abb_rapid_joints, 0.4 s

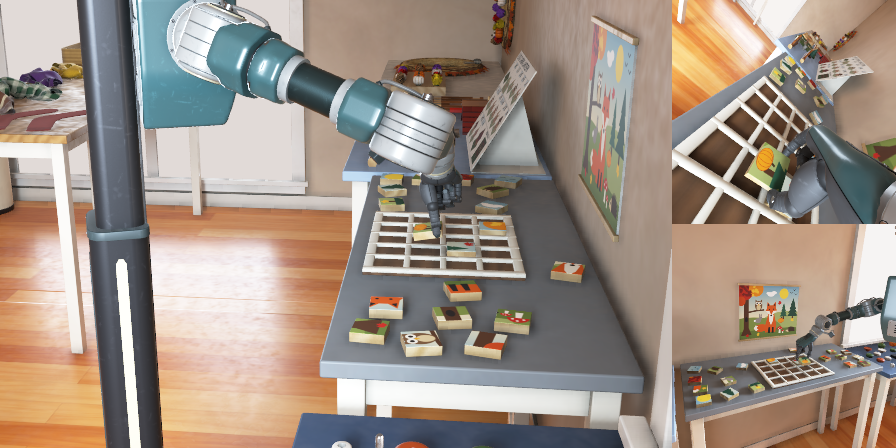R joints 67 44 -92 108 59 -41 1, 492 -20 62, 13 -5 -99, 38 92 1, 32, tips 15 14 124, 15 79 125, 6 45 63, -10 43 56, -22 41 51. Torso joints 733. Base. Camera -128 -1526 589, 26 92 -31, 96 -27 0
MoveAbsJ [66.8,44.3,-92.1,108.0,59.5,-40.8,1.0], vmax, fine, tool0;
g_MoveTo 32.2;
Set_thumb [14.7,14.4,124.2];
Set_index [15.3,78.6,125.4];
Set_middle [6.2,44.7,62.8];
Set_ring [-9.7,43.3,55.8];
Set_little [-21.9,41.5,51.0];
Set_torso [732.6];
Set_base [0.0,0.0,0.0];

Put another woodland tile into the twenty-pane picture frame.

MoveAbsJ [67.1,45.9,-93.1,108.4,61.7,-39.6,-1.9], vmax, fine, tool0;
g_MoveTo 17.1;
Set_thumb [15.2,25.1,123.1];
Set_index [15.4,68.1,124.3];
Set_middle [6.1,44.2,63.4];
Set_ring [-9.8,42.7,55.9];
Set_little [-21.2,40.7,51.8];
Set_base [0.0,-0.1,0.0];
